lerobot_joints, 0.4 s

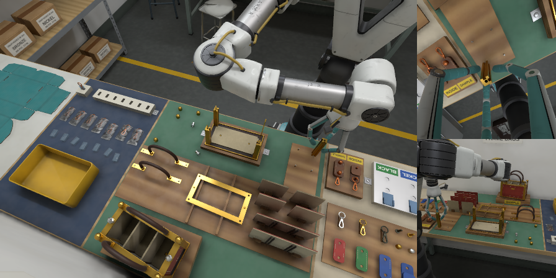R joints 73 18 -92 121 -109 93 64, 275 45 71, 0 0 -100, -78 -62 0, 30, tips 0 -21 200, 18 10 199, -19 11 200. Torso joints 394. Base. Camera 773 -84 740, -44 -28 -86, -49 87 -4
{"j1.pos": 72.6, "j2.pos": 18.4, "j3.pos": -91.8, "j4.pos": 120.6, "j5.pos": -109.0, "j6.pos": 92.6, "j7.pos": 63.6, "grip.pos": 17, "thumb_x.pos": 0.0, "thumb_y.pos": -20.9, "thumb_z.pos": 199.7, "index_x.pos": 18.3, "index_y.pos": 10.4, "index_z.pos": 199.3, "middle_x.pos": -18.8, "middle_y.pos": 10.7, "middle_z.pos": 199.8, "t1.pos": 393.5, "forward.pos": 0.0, "left.pos": 0.0, "turn_left.pos": 0.0}

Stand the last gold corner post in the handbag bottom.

{"j1.pos": 72.2, "j2.pos": 18.6, "j3.pos": -92.2, "j4.pos": 120.5, "j5.pos": -109.8, "j6.pos": 92.1, "j7.pos": 63.4, "grip.pos": 12, "thumb_x.pos": 0.0, "thumb_y.pos": -16.4, "thumb_z.pos": 199.7, "index_x.pos": 13.8, "index_y.pos": 7.8, "index_z.pos": 199.3, "middle_x.pos": -13.2, "middle_y.pos": 7.7, "middle_z.pos": 199.8, "t1.pos": 393.6, "forward.pos": 0.0, "left.pos": 0.1, "turn_left.pos": 0.0}
